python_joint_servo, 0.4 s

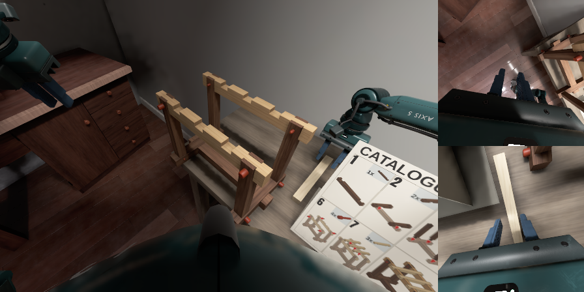R joints 80 58 -96 82 -81 80 -113, 466 -351 887, -16 16 -97, 72 70 -1, 39. L joints 101 72 -79 110 91 -97 38, 445 350 1127, 26 0 -97, 0 -100 0, 26. Torso joints 427. Base. Head 0 48. Camera 108 0 1353, 67 0 -74, 0 -100 0
right.servo_j([1.404, 1.017, -1.683, 1.423, -1.409, 1.398, -1.969])
right.gripper.move(0.039)
left.servo_j([1.766, 1.257, -1.382, 1.919, 1.596, -1.691, 0.661])
left.gripper.move(0.026)
torso.move(0.427)
base.move(0.000, 0.000, 0.000)
head.move(-0.001, 0.837)

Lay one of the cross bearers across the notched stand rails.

right.servo_j([1.359, 0.996, -1.680, 1.374, -1.382, 1.370, -2.009])
left.gripper.move(0.027)
head.move(-0.003, 0.835)
